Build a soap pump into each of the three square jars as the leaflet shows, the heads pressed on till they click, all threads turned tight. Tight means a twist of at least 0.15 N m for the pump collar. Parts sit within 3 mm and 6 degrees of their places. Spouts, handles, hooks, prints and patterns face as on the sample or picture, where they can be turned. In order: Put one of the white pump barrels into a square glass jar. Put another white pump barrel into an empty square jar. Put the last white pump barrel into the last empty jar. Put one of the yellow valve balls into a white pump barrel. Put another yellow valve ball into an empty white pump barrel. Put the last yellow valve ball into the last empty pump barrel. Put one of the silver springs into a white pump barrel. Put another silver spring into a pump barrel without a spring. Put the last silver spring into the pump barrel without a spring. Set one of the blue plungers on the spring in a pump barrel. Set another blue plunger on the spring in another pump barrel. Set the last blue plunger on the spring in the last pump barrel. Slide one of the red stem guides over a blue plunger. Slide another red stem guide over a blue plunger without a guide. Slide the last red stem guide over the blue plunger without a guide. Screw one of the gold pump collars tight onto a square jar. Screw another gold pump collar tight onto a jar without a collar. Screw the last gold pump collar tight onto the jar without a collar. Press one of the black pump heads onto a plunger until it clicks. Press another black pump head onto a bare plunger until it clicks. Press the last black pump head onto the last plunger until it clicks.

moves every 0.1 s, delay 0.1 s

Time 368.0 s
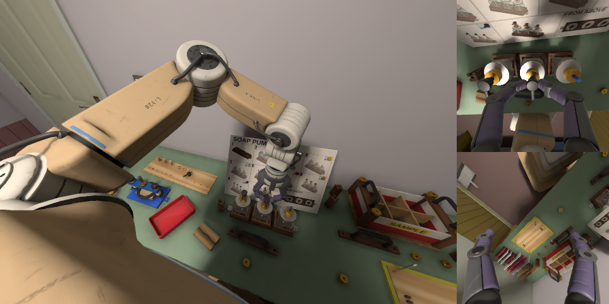C542 R602565233500600500462500593126t500426646i500574647e610490179 L534617321501600500595499469013t500515644i500485644e487521331 E538542

L496508500
L497505501
L498502502
L499499502
hold
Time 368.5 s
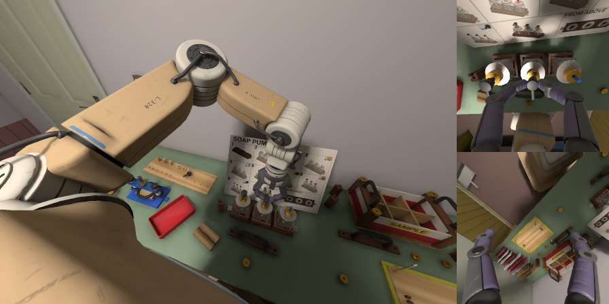C542 R602565232500600500462500593126t500426646i500574647e610490179 L534616321500600500595500469013t500515644i500485645e487520330 E538542

hold
hold
L499500500
L499500501
L498500500
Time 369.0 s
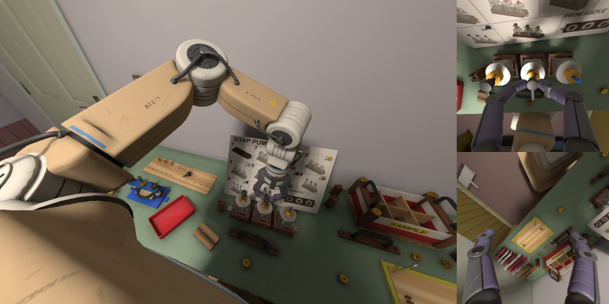C542 R602565232500600500462500593126t500426646i500574647e610490178 L534616321500600500595500469013t500515644i500485645e487520330 E538542

L498500499t500477489i500534481
L498500498t500492497i500513495
Lt500501500i500499500
Lt500503500i500497500
hold
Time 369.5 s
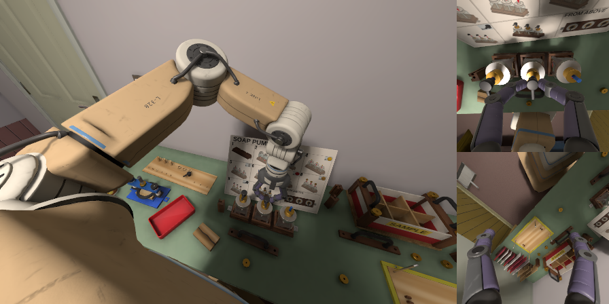C542 R602565232500600500462500593126t500426646i500574647e610490178 L534616321500600500595500469017t500517644i500483645e487520330 E538542

hold
hold
hold
L498493500
L497485501
L492475504
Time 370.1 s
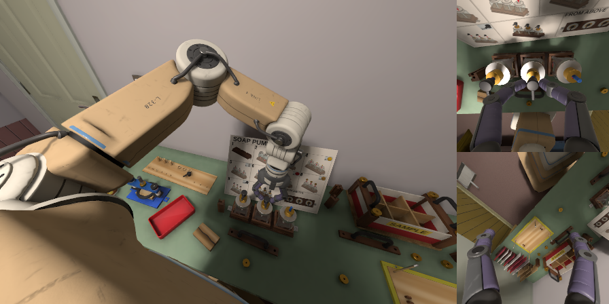C542 R602565232500600500462500593126t500426646i500574647e610490178 L534615321500600500595500469020t500518644i500481645e486519330 E538542

L484471508t500501501i500498501
L472480518500501500500t500503501e472483510
L461495525t500503501i500497501
L455508528500502500500t500503501
L455515528500502500500
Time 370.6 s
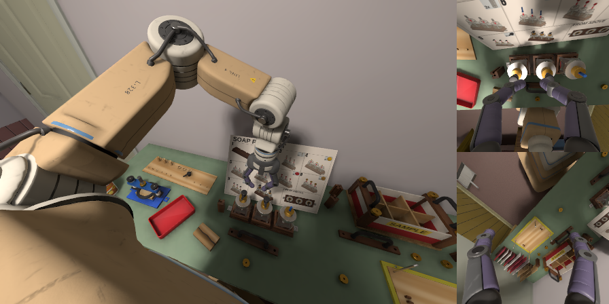C542 R602565232500600500462500593126t500426646i500574647e610490178 L523607328500600500595500468024t500521645i500480646e474512335 E538542

L455517528500503500500
L456518527500503500500
L457517526500503500500
L456517527500503501500e463518509
L457517527500503501500e461525508
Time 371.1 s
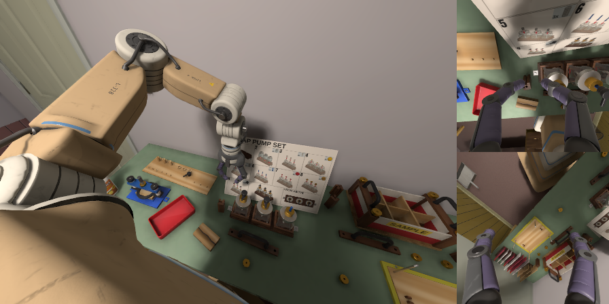C542 R602565232500600500462500593126t500426646i500574647e610490178 L501616342501600500593499463027t500522646i500479646e453518342 E538542

L456518528501503500500
L456517528501502500500e464519501
L456517527501503500500e466518499
L456518527e471518497
L456517527500503501500e472519497
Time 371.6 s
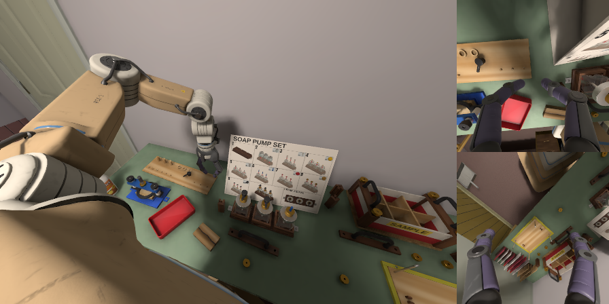C542 R602564232500600500462500593126t500426646i500574647e610490178 L479625357501600499591499459027t500522646i500479646e433529344 E538542

L457517527
L457516527501502500500
L461517524
L467516520501501500500
L479513513501501500500
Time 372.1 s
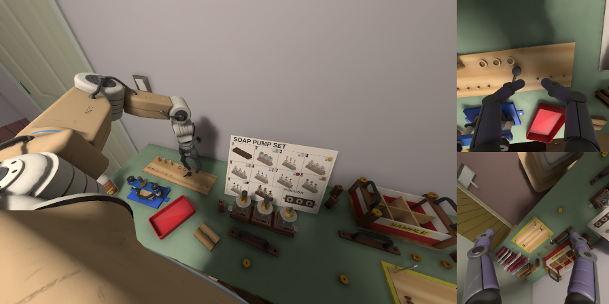C542 R602565232500600500462500593126t500426646i500574647e611491178 L455636372501600499590499456027t500522646i500479646e421538341 E538542

L487510507
L495504502
hold
hold
hold
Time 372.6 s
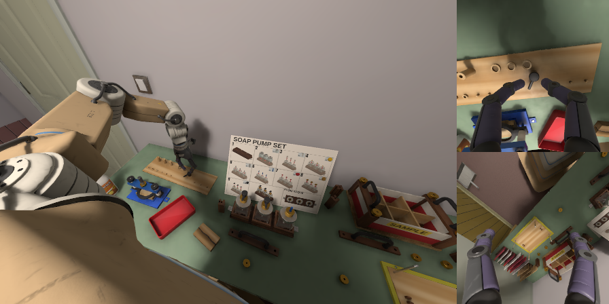C542 R602565232500600500462500593126t500426646i500574647e611490178 L450640375501600500589499455027t500522646i500479646e421539341 E538542

hold
hold
L502498498
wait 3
L500502498
L501507498500500501500
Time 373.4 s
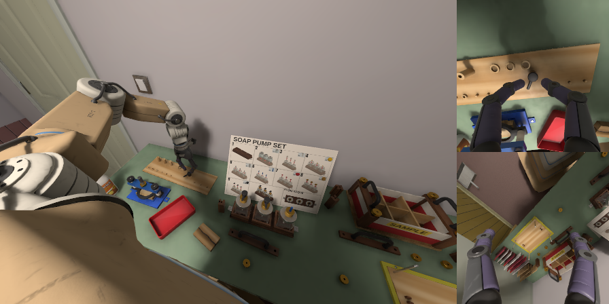C542 R602565232500600500462500593126t500426646i500574647e611490178 L451640375501600500589499455027t500522646i500479646e421539341 E538542

L501511499
L500513500
L500510499
L500507498
L500502499
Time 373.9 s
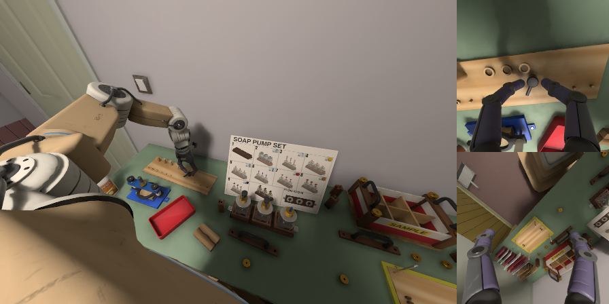C542 R602565232500600500462500593126t500426646i500574647e610490178 L451646375500600500589500455027t500522646i500479646e424542342 E538542

hold
hold
Lt500495500i500504500
hold
Lt500495500i500504500
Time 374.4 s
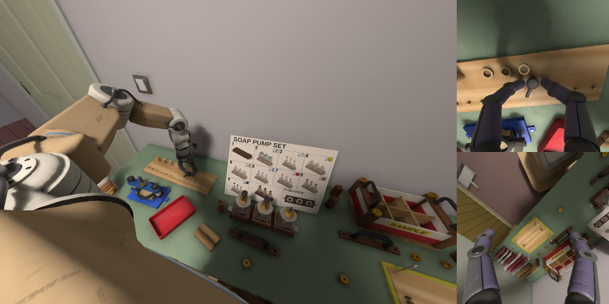C542 R602565232500600500462500593126t500426646i500574647e611490178 L451647375500600500589500455021t500519646i500481646e424543342 E538542

Lt500495500i500504500
Lt500497500i500501500
Lt500488495i500517493
Lt500477488i500534482
Lt500469481i500545470
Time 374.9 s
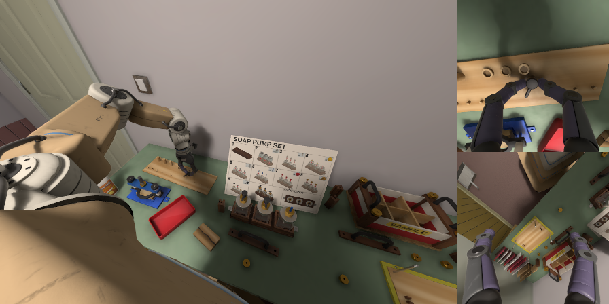C542 R602565232500600500462500593126t500426646i500574647e611490178 L451647375500600500589500455016t500515646i500483646e424543342 E538542

hold
Lt500470482
hold
Li500544470
hold
L500497499
L500492499
L500484499
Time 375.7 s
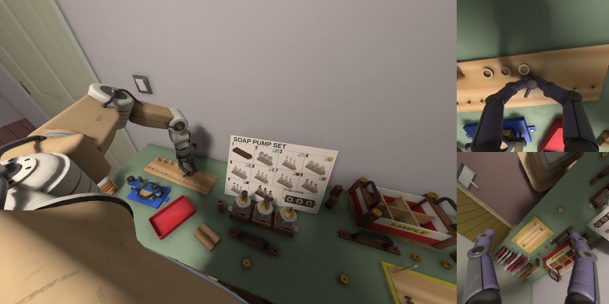C542 R602565232500600500462500593126t500426646i500574647e611490178 L451647375500600500589500455013t500514645i500483646e423542342 E538542

L501470499
L502458497
L509451493500499500500
L518450487500497500500
L530458480500496500500e509479501
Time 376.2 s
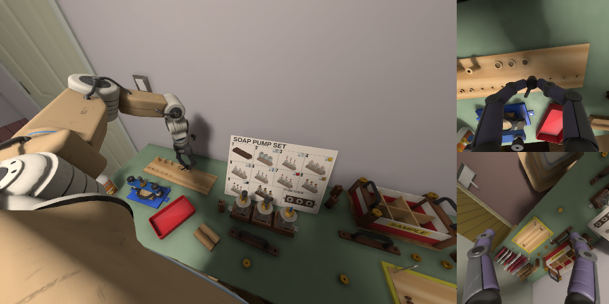C542 R602565232500600500462500593126t500426646i500574647e611490178 L453631374500600500589500455013t500514645i500483646e419535340 E538542

L540469475499495501500
L546480472499493501500
L548487470499492500500
L548490469499492500500
L548490469500492500500e539490506
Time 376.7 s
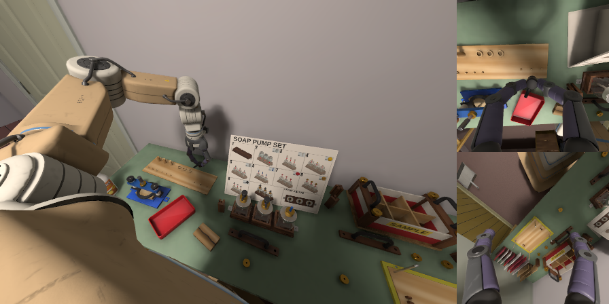C542 R602564232500600500462500593126t500426646i500574647e610490178 L475616360500600500594501466013t500514645i500483646e431527343 E538542

L548490469500492499500e542486503
L547490470500491499500e542489501
L547490470499491499500e546492498
L548490469499491500500e548490495
L548490470500491499500e550488490
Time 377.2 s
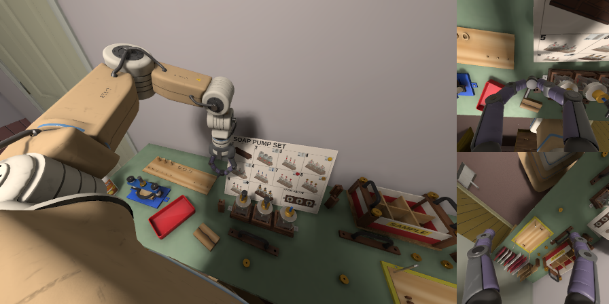C542 R602565232500600500462500593126t500426646i500574647e610490178 L498612346500600500598500479013t500514645i500483646e449522344 E538542

L547490470500491499500e547491488
L547490470500491499500e547496485
L547490470500491499500e547498482
L546491470499492500500e546494477
L546490471500493500500e546492472
